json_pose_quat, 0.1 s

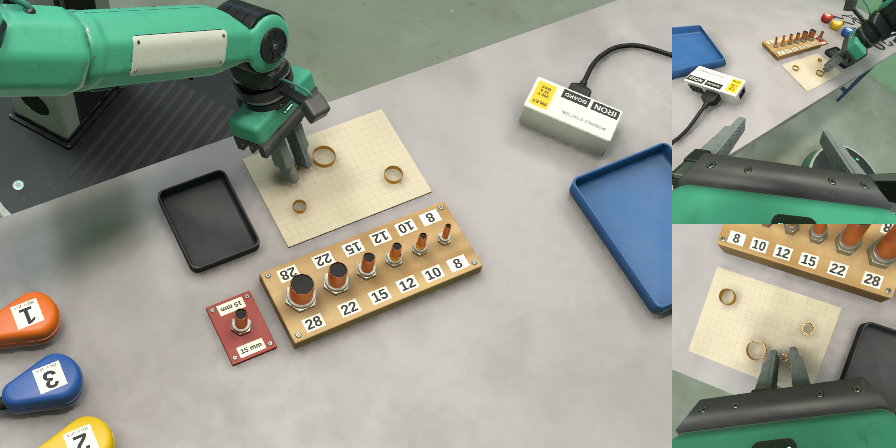R 504 -252 18, 36 -3 -93, -9 -100 0, 17. L 585 99 110, 12 -78 -61, -98 -20 5, 110. Camera 859 -941 1190, -20 47 -86, 87 49 7
{"right": {"position": [0.504, -0.252, 0.018], "rotation": [0.007, 0.982, -0.044, 0.182], "gripper": 0.017}, "left": {"position": [0.585, 0.099, 0.110], "rotation": [0.296, 0.702, -0.561, 0.325], "gripper": 0.110}}

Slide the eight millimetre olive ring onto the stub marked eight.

{"right": {"gripper": 0.015}, "left": {"rotation": [0.296, 0.701, -0.561, 0.325]}}
